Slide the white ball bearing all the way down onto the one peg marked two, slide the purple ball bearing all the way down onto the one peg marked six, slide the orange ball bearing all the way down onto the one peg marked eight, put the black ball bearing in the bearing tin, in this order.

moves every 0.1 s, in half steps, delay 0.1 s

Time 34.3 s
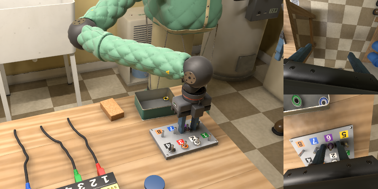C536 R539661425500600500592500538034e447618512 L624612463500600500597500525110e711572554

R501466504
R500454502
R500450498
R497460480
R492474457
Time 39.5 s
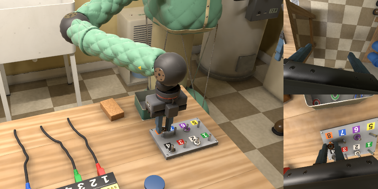C536 R519655418500600500592500538021e439614515 L624613463500600500597500525110e711572554

R503506503
R501506504
R500506502
R500506502
R502506501
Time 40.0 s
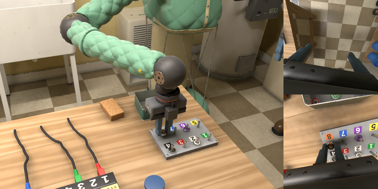C536 R519657418500600500592500538021e439615516 L624613463500600500597500525110e711572554

R502506501
R503506503
R501506504
R500504502
hold
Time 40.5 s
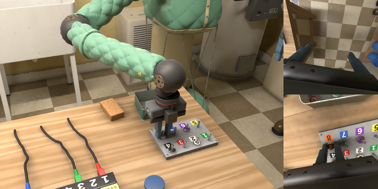C536 R519660418500600500592500538021e439617516 L624612463500600500597500525110e711572554

hold
hold
R501496504500500500513
hold
hold
hold
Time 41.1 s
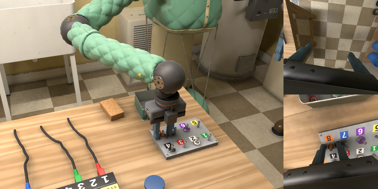C536 R519661418500600500592499538034e439617516 L624613463500600500597500525110e711572554

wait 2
R502482501
R502468501e512488491
R500452502
R502448500
R509458486
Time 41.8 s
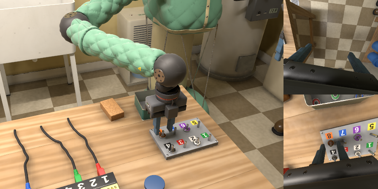C536 R519654418500600500592499538034e439614516 L624612463500600500597500525110e711572554

R516474465
R525490447
R527500440
R522508452
R514510470
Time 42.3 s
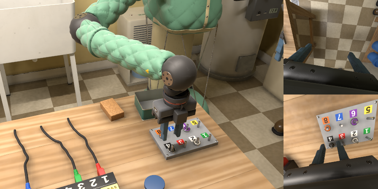C536 R523651407501600501592499538034e449612509 L624613463500600500597500525110e711572554

R505506488
hold
L501496504
hold
hold
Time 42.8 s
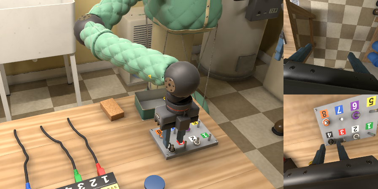C536 R525653403500600500592499538034e453612507 L624612463500600500597500525110e711572554

hold
R500506502
R501516504 L500496502
R501524504
R502528501e519512493
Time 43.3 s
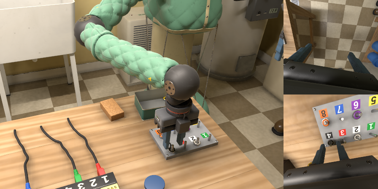C536 R525655403500600500592499538034e453613507 L624612463500600500597500525110e711572554

R502524501
R500512502
R501504504
hold
hold
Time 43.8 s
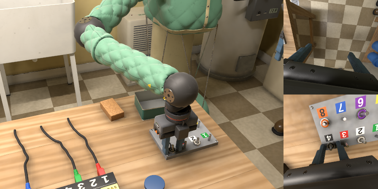C536 R525661403500600500592499538034e453615508 L624612463500600500597500525110e711572554

R500496502498500500476
hold
hold
hold
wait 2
R503482503
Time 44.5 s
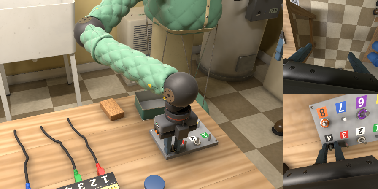C536 R525661403500600500592500538021e453615508 L624612463500600500597500525110e711572554

R503468503
R500454502
R501446506
R498444519
R495450538
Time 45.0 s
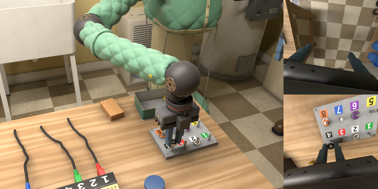C536 R525653403500600500592500538021e453612507 L624612463500600500597500525110e711572554

R489464566e468496514
R484476590e447502529
R483486601502500500500e444508534
R483492603e445508536
R485496600
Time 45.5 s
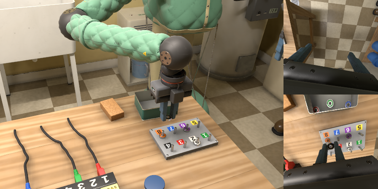C536 R521645423500600499592500538021e439610515 L624612463500600500597500525110e711572554

R485498600
R485498602
R486500598
R486502588
R489504576 L503498503
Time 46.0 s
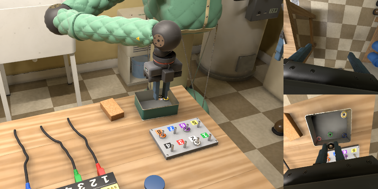C536 R517645449500600499592500538021e422611527 L624612463500600500597500525110e711572554

R494508553
R497510531
R499506515
hold
hold
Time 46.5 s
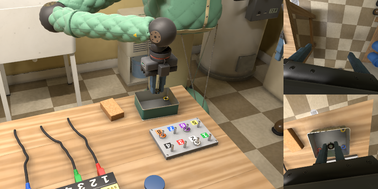C536 R515647458500600500592500538021e416612534 L625612463500600500597500525110e711572554

hold
R501506504
R501520504
R500538502e505510497
R500548502 L500498502
R500548502
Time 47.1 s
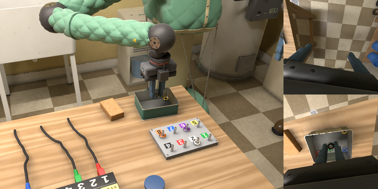C536 R515654459500600500592500538021e415613534 L625612463500600500597500525110e711572554

R500540502
R500528502
R501516504
R503508503
R500504502
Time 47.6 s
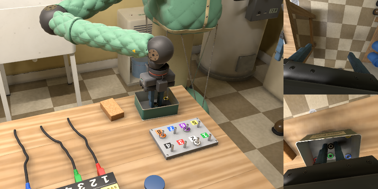C536 R515662459500600500592500538021e415616535 L624613463500600500597500525110e711572554

R500500502
hold
hold
R502498501500500500510
hold
hold
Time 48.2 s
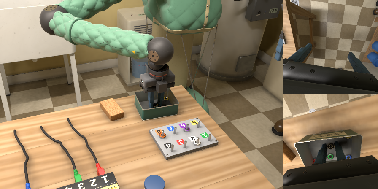C536 R515663459500600500592500538025e415616535 L624612463500600500597500525110e711572554

hold
R501488504
R501476504
R500458502
R500438502
R502422501
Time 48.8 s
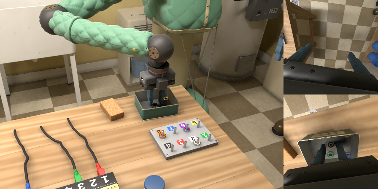C536 R515659459500600500592500538031e415615535 L624612463500600500597500525110e711572554

R502420501
R500418502
R500420502e512474483
R500426502
R500436502
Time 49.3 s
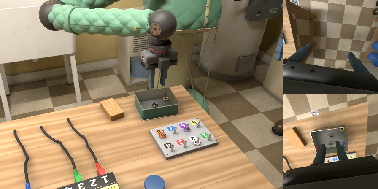C536 R515639459501600500592500538031e416609533 L624613463500600500597500525110e711572554

R503450503
R503466503
R500480502
hold
hold
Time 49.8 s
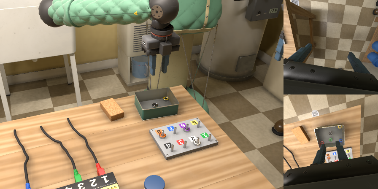C536 R515628459500600500592500538031e417605531 L624613463500600500597500525110e711572554

hold
hold
hold
hold
hold
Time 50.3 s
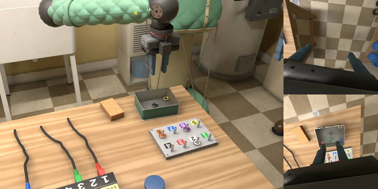C536 R515628459500600500592500538031e417605531 L624612463500600500597500525110e711572554

hold
hold
hold
hold
hold
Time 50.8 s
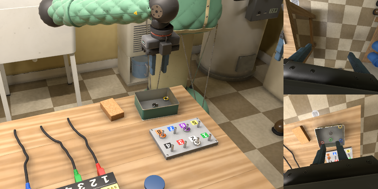C536 R515628459500600500592500538031e417605531 L624612463500600500597500525110e711572554

done
